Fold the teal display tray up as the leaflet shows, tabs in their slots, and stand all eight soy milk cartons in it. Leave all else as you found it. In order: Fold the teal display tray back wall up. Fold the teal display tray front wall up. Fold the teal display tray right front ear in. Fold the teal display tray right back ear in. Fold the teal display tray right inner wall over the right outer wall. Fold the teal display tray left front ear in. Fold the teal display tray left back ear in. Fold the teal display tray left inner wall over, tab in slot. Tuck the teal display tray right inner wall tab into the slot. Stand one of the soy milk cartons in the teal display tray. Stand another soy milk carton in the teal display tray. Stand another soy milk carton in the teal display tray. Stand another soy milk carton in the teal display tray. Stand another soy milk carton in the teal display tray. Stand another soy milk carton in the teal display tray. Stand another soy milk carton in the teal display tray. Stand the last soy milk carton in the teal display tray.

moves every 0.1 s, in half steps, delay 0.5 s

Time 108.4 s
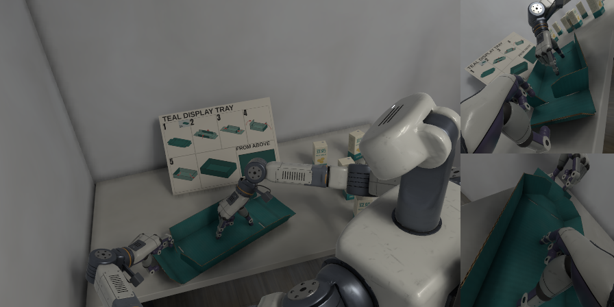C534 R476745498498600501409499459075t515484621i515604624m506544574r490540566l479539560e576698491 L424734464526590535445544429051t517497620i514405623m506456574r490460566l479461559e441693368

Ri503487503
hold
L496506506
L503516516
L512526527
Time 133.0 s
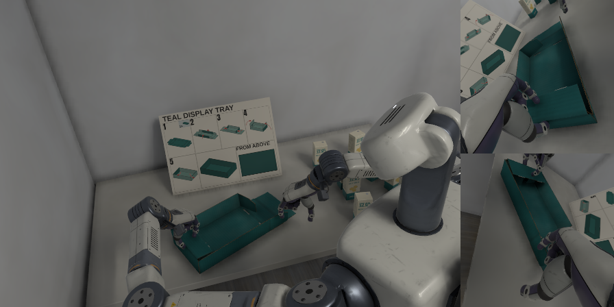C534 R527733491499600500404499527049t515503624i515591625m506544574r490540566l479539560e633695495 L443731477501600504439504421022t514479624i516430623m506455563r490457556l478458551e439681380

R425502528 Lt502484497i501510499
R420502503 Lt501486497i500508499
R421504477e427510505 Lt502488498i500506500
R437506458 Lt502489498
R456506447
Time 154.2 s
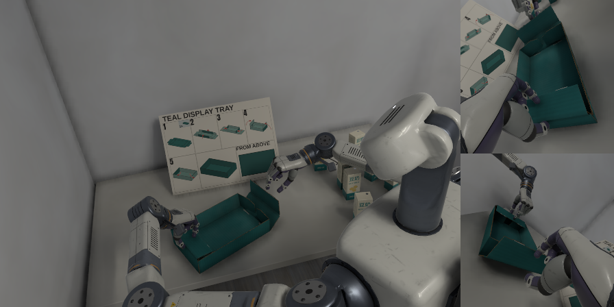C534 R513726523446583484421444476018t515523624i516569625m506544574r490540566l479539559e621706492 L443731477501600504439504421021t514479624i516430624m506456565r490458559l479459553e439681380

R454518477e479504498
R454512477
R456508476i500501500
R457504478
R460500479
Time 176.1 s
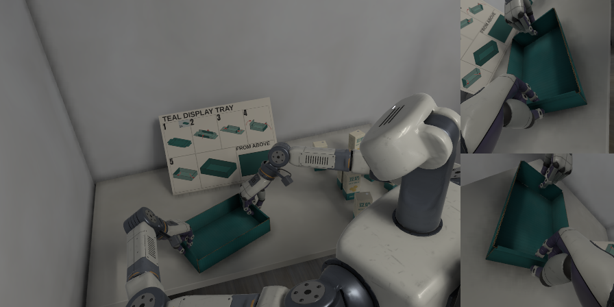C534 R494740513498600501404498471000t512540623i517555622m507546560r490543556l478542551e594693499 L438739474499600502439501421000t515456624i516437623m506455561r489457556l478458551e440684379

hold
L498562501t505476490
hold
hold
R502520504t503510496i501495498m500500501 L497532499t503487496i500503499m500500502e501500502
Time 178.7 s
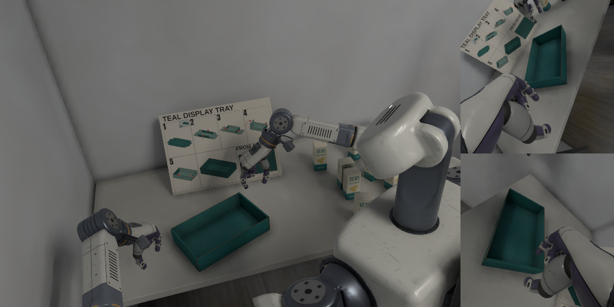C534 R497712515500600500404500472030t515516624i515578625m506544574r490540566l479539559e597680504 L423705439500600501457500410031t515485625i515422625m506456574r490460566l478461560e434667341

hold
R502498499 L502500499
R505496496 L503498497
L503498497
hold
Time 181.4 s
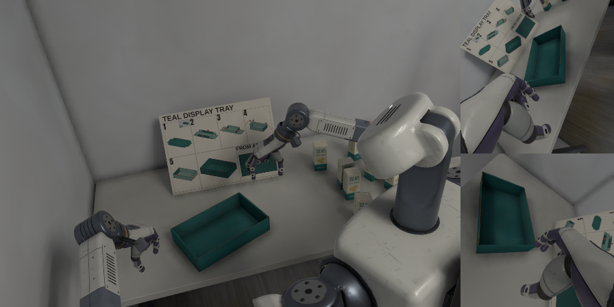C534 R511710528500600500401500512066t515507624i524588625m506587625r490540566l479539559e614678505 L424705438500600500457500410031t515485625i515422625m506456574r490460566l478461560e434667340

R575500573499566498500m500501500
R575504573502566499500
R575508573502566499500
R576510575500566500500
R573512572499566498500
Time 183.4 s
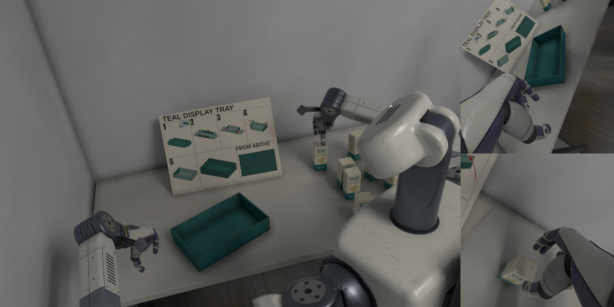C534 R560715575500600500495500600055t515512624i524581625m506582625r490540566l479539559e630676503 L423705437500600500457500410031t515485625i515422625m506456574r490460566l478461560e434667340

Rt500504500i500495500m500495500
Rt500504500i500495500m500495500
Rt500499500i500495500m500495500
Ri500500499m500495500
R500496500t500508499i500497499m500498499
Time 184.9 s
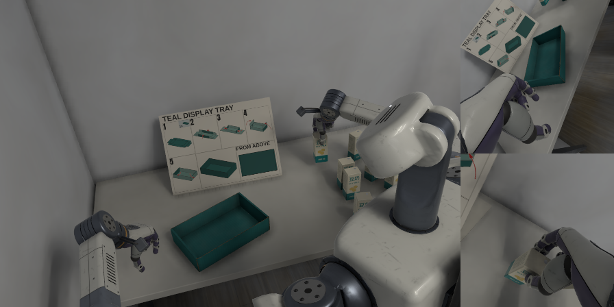C534 R560708575500600500495500600033t515522624i524569625m506570625r490540562l479540556e630672504 L423705437500600500457500410031t515485625i515422625m506456574r490460566l478461560e434667340

R440470455500492500500
R402462430500486500500r500501499l500501499
R386474418500484500500
R382490415500484500500e436502509
R381498413500484500500r500501499e431502507
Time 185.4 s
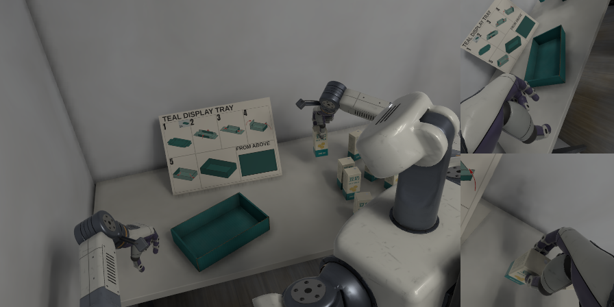C534 R560707575500600500494500600033t515522624i524569625m507569625r490541558l478541552e629672504 L423705438500600500457500410031t515485625i515422625m506456574r490460566l478461560e434667340

R384500414500484500500e421502505
R381498413500484500500e410504501
R381498413500484500500e406502497
R381498413500484500500e404502491
R381500413500484500500e401500486
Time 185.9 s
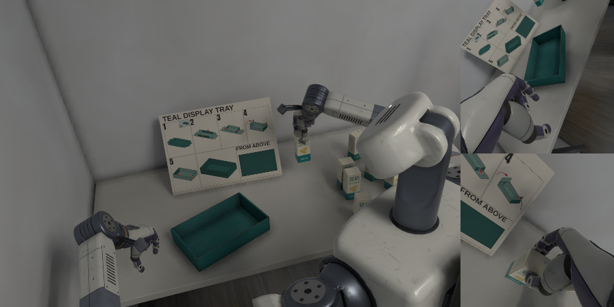C534 R536701558500600500483500599033t515521624i524569625m507569625r490542557l478542551e615672506 L423705437500600500457500410031t515485625i515422625m506456574r490460566l478461560e434667340

R381498413500484500500e399496480
R381498413500484500500e398494474
R382498415498484501500e395490467
R381498413498484501500
R382498415501484502500
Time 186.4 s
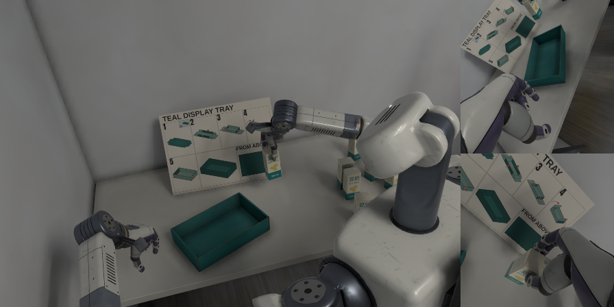C534 R507702537500600500470500595033t515521624i524569625m507569625r490543556l478542551e593673505 L423705437500600500457500410031t515485625i515422625m506456574r490460566l478461560e434666340

R381500413501484502500
R382498415501484502500
R381502412500484500500e403464428
R382508411500484500500t503521495m499490497e407444422
R398526426501486502500e419448425
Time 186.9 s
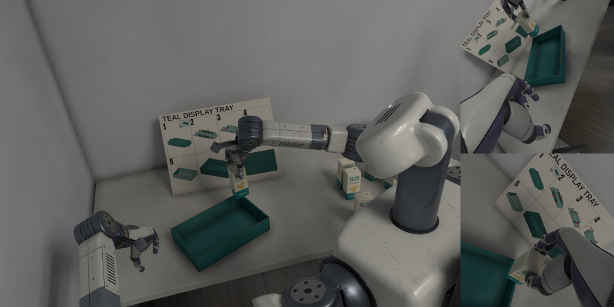C534 R478701516500600499457501590033t515521624i524569625m507569625r490543556l478542551e567671496 L423705438500600500457500410031t515485625i515422625m506456574r490460566l478461560e434666340

R428556447e442486436
R459578473e464520455
R484584490
R496570502
R503554501
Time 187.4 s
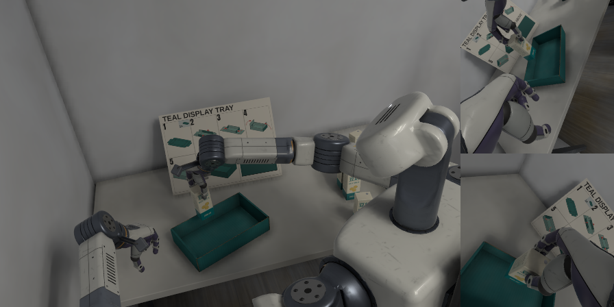C534 R449703495501600499445501584033t516521624i524569625m506569625r490543556l478542551e544663478 L423705437500600500457500410031t515485625i515422625m506456574r490460566l478461560e434666340

R502532499
R501514497
hold
hold
hold
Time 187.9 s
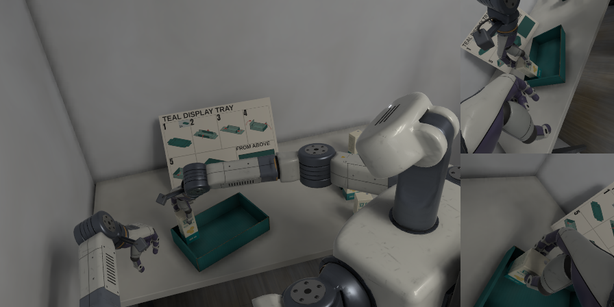C534 R441720490500600500444500583033t516521624i524569625m506569625r490543556l478542551e539669472 L423705438500600500457500410031t515485625i515422625m506456574r490460566l478461560e434667340

Rt500511498i499494498m500495498
R498502501t501500500i500500501m500499500
R498500501t500498500i500502500m500502500
R500494500t500497500i500504500m500505500
R500464500t500491500i500512500m500512500r500499502l500499501
R505434502t500482499i500518500m500519500r500497503l501498505
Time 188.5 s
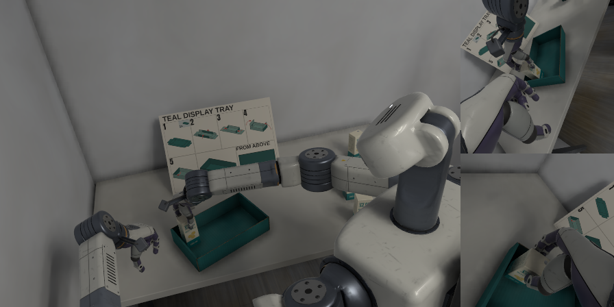C534 R441723490499600500444500583033t516521625i523569625m506569625r490543556l478542551e539670472 L423705437500600500457500410031t515485625i515422625m506456574r490460566l478461560e434667340

R538422502502496499500t500488500m500514500r500498506l500499503e537460553
R579432506500490500500r500499504l501498503
R617458510500482500500t499500500r500500503l501498503
R636482513499474498500r500500502
R644496511499470498500r500500502l500500502
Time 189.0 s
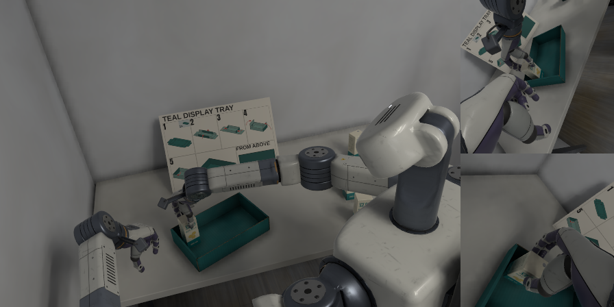C534 R441717490500600500444500583056t516510625i524581626m506581626r490541558l478541553e540668473 L423705437500600500457500410031t515485625i515422625m506456574r490460566l478461560e434667340

R645498509499468498500r500500502e647506580
R646500506499468498500r500500502l500500501e651502565
R646498508498468496500r500500502l500500502e653498551
R645500509497468497500
R646500511497468499500
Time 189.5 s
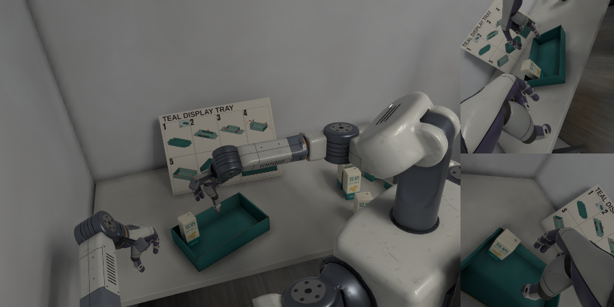C534 R467707492499600501431499573069t515505624i523589626m506588625r490540563l479538558e565666496 L423705438500600500457500410031t515485625i515422625m506456574r490460566l478461560e434667340

R645500509497468499500
R645500509499468498500
R645502509499466498500e666488475
R645504509499466498500e668484459
R645508509499468498500e665480442
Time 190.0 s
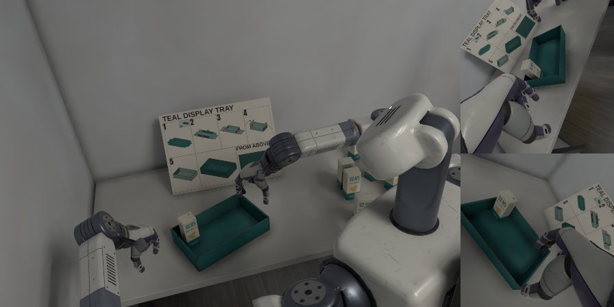C534 R502707494499600501415499552069t515505624i523589626m506588625r490540566l478539560e602666507 L423705437500600500457500410031t515485625i515422625m506456574r490460566l478461560e434667340

R645512509497468499500
R645514509497468499500
R643516510497468499500
R634516509500472500500
R618516508500476500500
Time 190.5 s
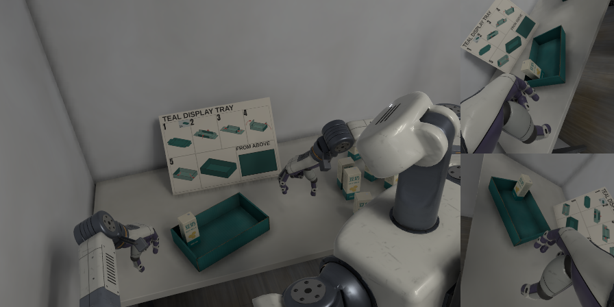C534 R537707495500600501404500527069t515505624i523589626m506588625r490540566l478539560e642664500 L423705437500600500457500410031t515485625i515422625m506456574r490460566l478461560e434666340

R596516507500484500500
R574512508
R546508503
R521504502
hold
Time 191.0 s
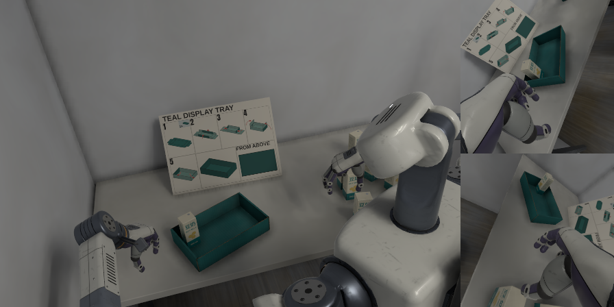C534 R570711497500600501400500503069t515505624i523589626m506588625r490540566l478539560e673658478 L424705437500600500457500410031t515485625i515422625m506456574r490460566l478461560e434667340

hold
hold
R499530503500498500500t500505500i500496500m500495500
R499556503
R499564503t500505500i500496500m500495500
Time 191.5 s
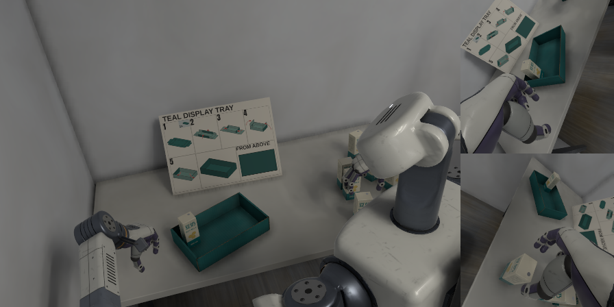C534 R580712498499600500400499500069t515505624i523589626m506588625r490540566l478539560e679655469 L423705437500600500457500410031t515485625i515422625m506456574r490460566l478461560e434667340

R499548503500498500500t500504500i500496500m500495500
R500526500t500504500i500496500m500495500
R499508498t500504500i500496500m500495500
Rt500504500i500495500m500495500
Rt500504500i500495500m500495500
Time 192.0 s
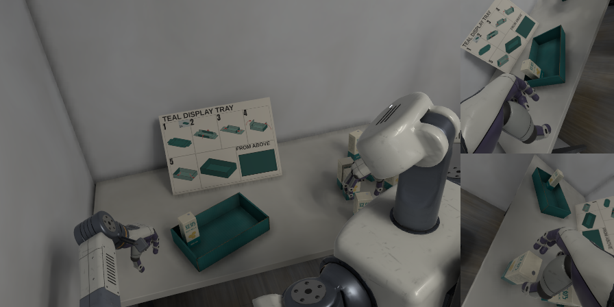C534 R580720498500600500400500499060t515509624i523585626m506584625r490540566l478539560e678656471 L423705437500600500457500410031t515485625i515422625m506456574r490460566l478461560e434667340

Rt500504500i500495500m501495500
Rt500504500i500495500m501498500
Rt500499500i500494500m500500499
R502496499t500503499i500498499m500497499
R502480499t501512498i500496499m500493498r500501498l501501498
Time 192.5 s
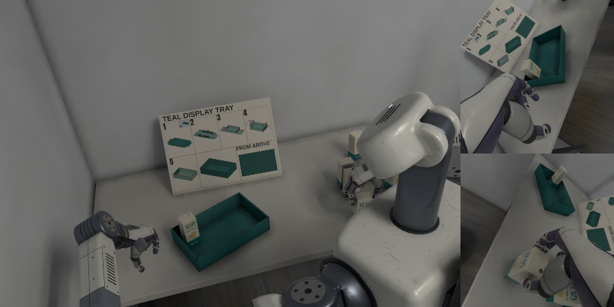C534 R580724498500600500400500498047t515515624i523578626m506576625r490540566l478539560e677656472 L423705437500600500457500410031t515485625i515422625m506456574r490460566l478461560e434666340

R500458500t501520497i499493499m500491498r500500497
R497424499500502500500t501521496i499491498m499490497r500500497l501501497
R496402500500504500500t501521496i499490498m499489497r500500497
R497426499i499489498r500500497l500500498
R500466500r500500497l500500498
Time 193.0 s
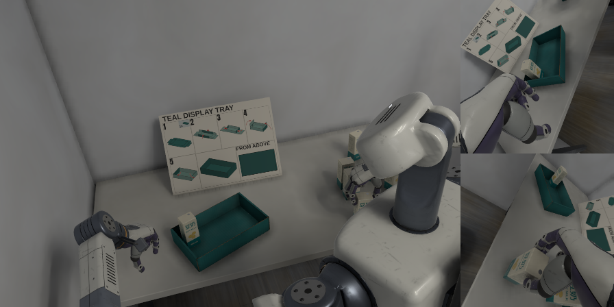C534 R580722498500600500400500498044t515516624i524575625m507574625r490540565l479539559e678656472 L423705437500600500457500410031t515485625i515422625m506456574r490460566l478461560e434667340

Rm500489497r500500497l500500498
hold
Rr500501497l500501498
R473488495500506500500
R427468485500518500500
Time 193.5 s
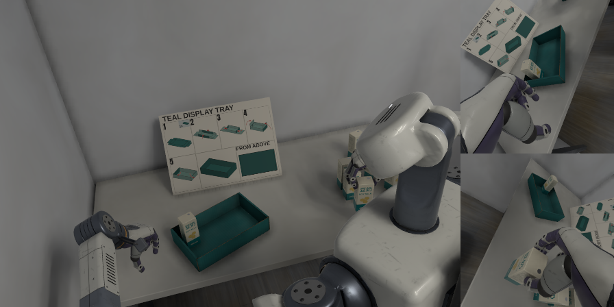C534 R579707498500600500400500500042t515517624i523574625m506574625r490540561l479540555e679655470 L423705437500600500457500410031t515485625i515422625m506456574r490460566l478461560e434667340

R386462477500528500500i499490498r499501499l500501498
R363474475500532500500e397528611
R359492474500532500500e371522612
R358498473500532500500r500502499
R357498471500532500500
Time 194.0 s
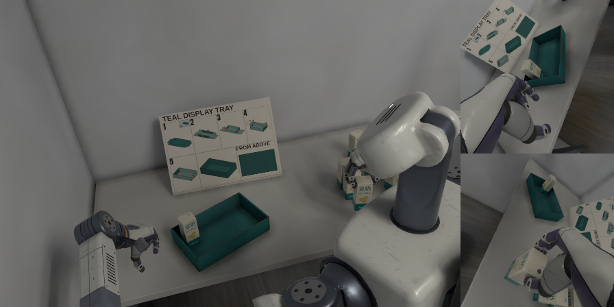C534 R574705497500600500400500505042t515517624i523574625m506573625r490541557l479541553e676656474 L424705437500600500457500410031t515485625i515422625m506456574r490460566l478461560e434666340

R357498471500532500500
R355498472501532502500
R358500473501532502500
R360500472500532500500
R360500472500532500500e323498497
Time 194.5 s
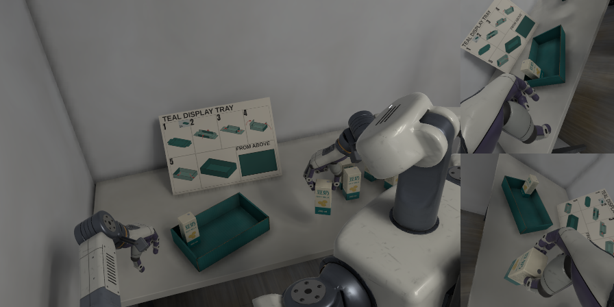C534 R540702491500600500405501530042t515517624i523574625m506573625r490543556l478542551e645662499 L423705438500600500457500410031t515485625i515422625m506456574r490460566l478461560e434667340

R358500473500532500500e329490481
R358500473502532499500e332488465
R358500473502532499500e342490451
R358498473501532502500e351490438
R359504474501532502500e360492425
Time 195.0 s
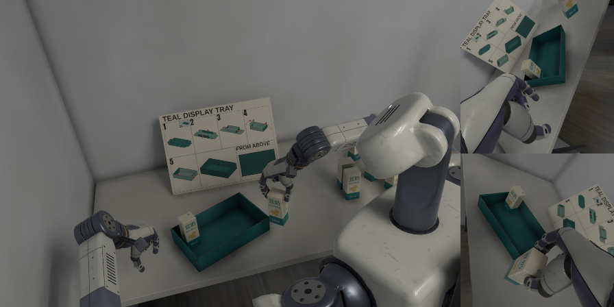C534 R506701484500600499416501554042t515517624i523574625m506573625r490543556l478542551e601664507 L423705438500600500457500410031t515485625i515422625m506456574r490460566l478461560e434666340

R360510474500532500500e361492407
R380532478502528499500e386496409
R416562484e425514431
R454582495501506502500e462536460
R481586502e487546482
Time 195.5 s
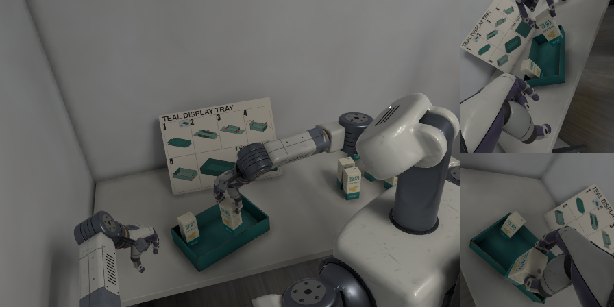C534 R471701478500600500433500575042t515517624i523574625m506573625r490543556l478542551e563662495 L423705437500600500457500410031t515485625i515422625m506456574r490460566l478461560e434667340

R498572505e500536496
R503554503
R503534501
hold
hold
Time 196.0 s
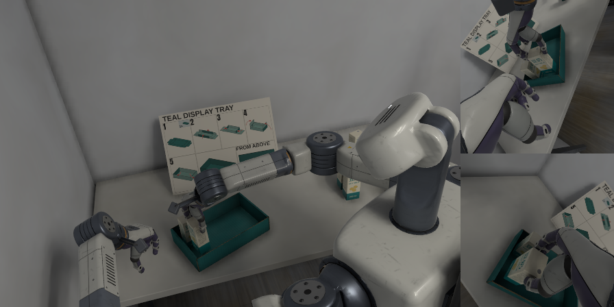C534 R452715474500600500443500582042t515517624i523574625m506573625r490543556l478542551e545666480 L423705437500600500457500410031t515485625i515422625m506456574r490460566l478461560e434667340

hold
hold
Rt501516498i500493499m500492498
Rt500505500i500498500m500497500
R501504502t500499500i500501500m500501500
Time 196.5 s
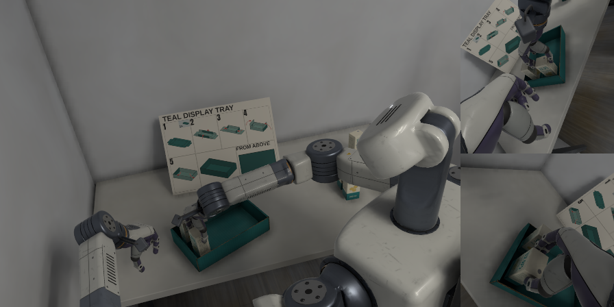C534 R452722474499600500443499582042t515517624i523574625m506573625r490543556l478542551e546670480 L424705437500600500457500410031t515485625i515422625m506456574r490460566l478461560e434667340

R501498502t500497500i500503500m500503500
R500468500t500496500i500505500m500505500
R506434504t501487500i500514500m500516500r500498503l500498504
R539420517500496500500t501490500i500512500m500513500r500499503l500499503
R578434535500488500500t500494500m500508500r500498506l501498506e569464570
R609460551500478500500r500499503l501499504e613478594
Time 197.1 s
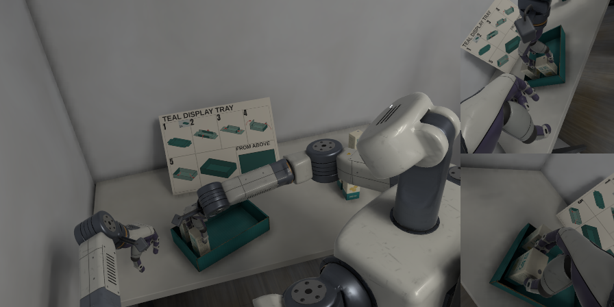C534 R452722474500600500443500582046t514515624i524575625m507575625r490543556l478542551e546670480 L423705437500600500457500410031t515485625i515422625m506456574r490460566l478461560e434667340

R626482559499468498500t500501500l500500503e635494592
R635498559499464498500r500500502l500500502e654502586
R632498558499462498500
R634500558499462498500r500500502
R633498560499462498500r500500502l501500501
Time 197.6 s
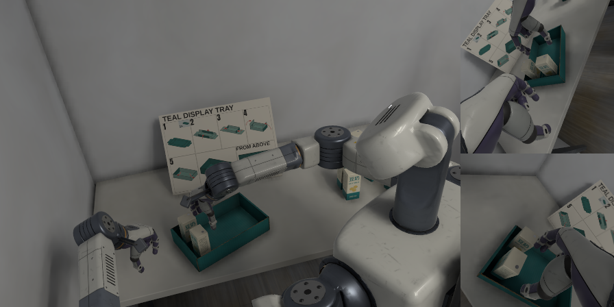C534 R464707480499600501438499578070t515504625i524589625m507589625r490541561l479539557e557662491 L423705437500600501457500410031t515485625i515422625m506456574r490460566l478461560e434666340

R635500559497462499500r500500502e672502520
R635500559497462499500e669492504
R632498558499462498500r500499501
R631500557500464500500
R630500559500464500500
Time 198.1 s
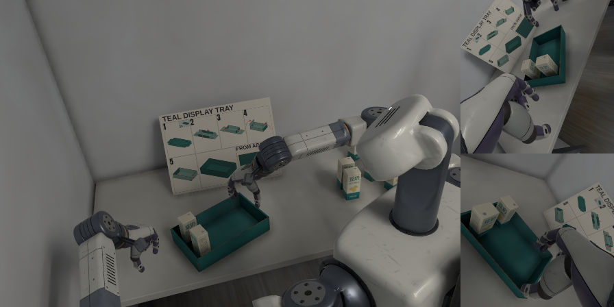C534 R496707494500600501417499555069t515505625i524589625m507589625r490541564l478539559e596664507 L423705437500600501457500410031t515485625i515422625m506456574r490460566l478461560e434667340

R630504559500462500500
R630508559499462498500
R630512559499462498500
R630514559500462500500
R628516558500462500500
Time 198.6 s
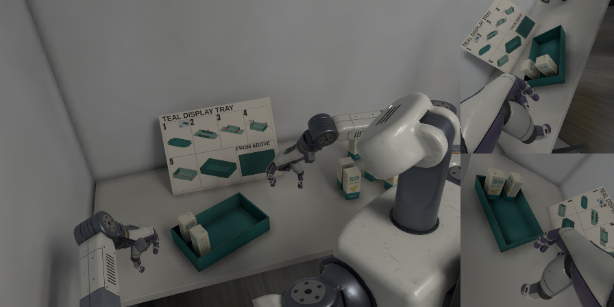C534 R528707508500600501404499527069t515505625i524589625m507589625r490540566l479539559e634663504 L423705437500600500457500410031t515485625i515422625m506456574r490460566l478461560e434667340

R619516553500466500500
R606516548499472498500
R586514540499482498500
R566512529
R538506516
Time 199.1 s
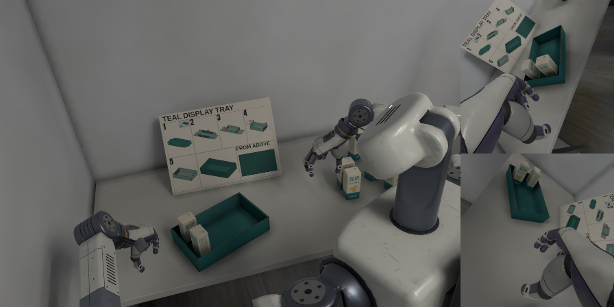C534 R560709522499600500400499496069t515505625i524589625m507589625r490540566l479539559e658662492 L423705437500600500457500410031t515485625i515422625m506456574r490460566l478461560e434667340

hold
hold
hold
hold
R498530501t500504500i500495500m500495500
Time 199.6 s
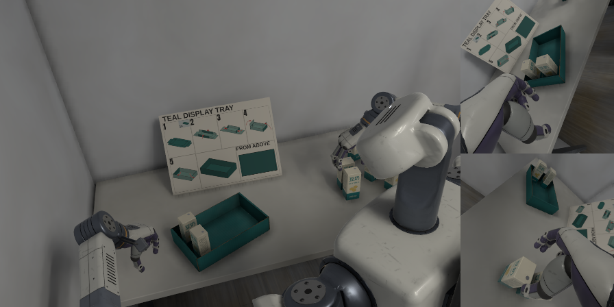C534 R579712530500600500402500483069t515505625i524589625m507589625r490540566l479539559e665662486 L423705437500600500457500410031t515485625i515422625m506456574r490460566l478461560e434667340

R496558502500502500500e497502503
R498566501t500504500i500495500m500495500
R498548501t500504500i500495500m500495500
R499526498t500504500i500495500m500495500
R499508498t500504500i500495500m500495500
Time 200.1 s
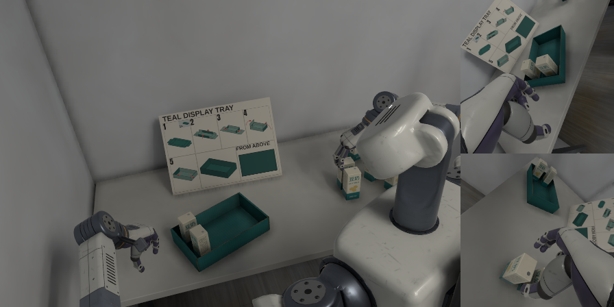C534 R579713531500600500401500483068t515506625i524588625m507588626r490540566l479539559e665662486 L423705437500600500457500410031t515485625i515422625m506456574r490460566l478461560e434667340

R500498500t500504500i500495500m500495500
Rt500504500i500495500m500495500
Rt500504500i500495500m500494500
Rt500504500i500499500m500494500
Rt500501500i500499500m500499500
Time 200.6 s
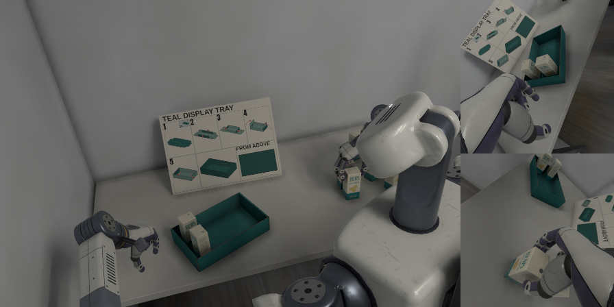C534 R579724530500600500401500484053t515512625i524579625m507580626r490540566l479539559e664663487 L423705437500600500457500410031t515485625i515422625m506456574r490460566l478461560e434667340

R500498500t500509499i500496500m500497499r500500499l500500499
R500482500t501517497i499492498m499493497r500500497l500500497
R500458500t501521496i499490498m499490497
R500422500r500500497l501500497
R497402499500502500500t501521496i499488498m500489497r500500497l501501498
R497424499l501501498
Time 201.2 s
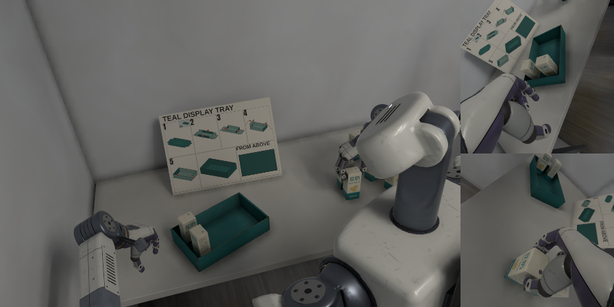C534 R579723531500600500401500484045t515515625i524575626m507575626r490540566l479539559e664663487 L423705437500600500457500410031t515485625i515422625m506456574r490460566l478461560e434667340

R499466498500502500500r500500497l500500498
hold
Ri499489498r500501497l500500498
hold
R475488494500508500500
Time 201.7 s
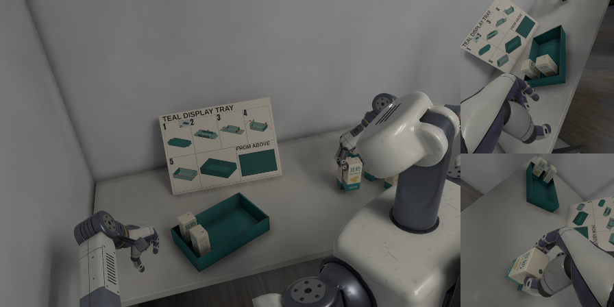C534 R579709531500600500401500484042t515517624i524574625m506574625r490540561l479540555e665660486 L423705437500600500457500410031t515485625i515422625m506456574r490460566l478461560e434666340

R430468481500520500500r499501499l500501499
R388462472500530500500
R367474464500536500500e440496547
R360490463500538500500r500501499l500501499e426500549
R363496464500538500500e416498552
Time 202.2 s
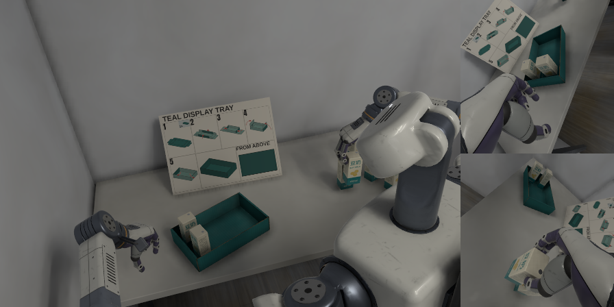C534 R579707531500600500401500485042t515517624i524573625m506573625r490541558l479540552e664660486 L423705438500600500457500410031t515485625i515422625m506456574r490460566l478461560e434667340

R360498463501536502500
R363500464501536502500
R360498463500536500500
R360498463500538500500
R360498463502538499500e356492526
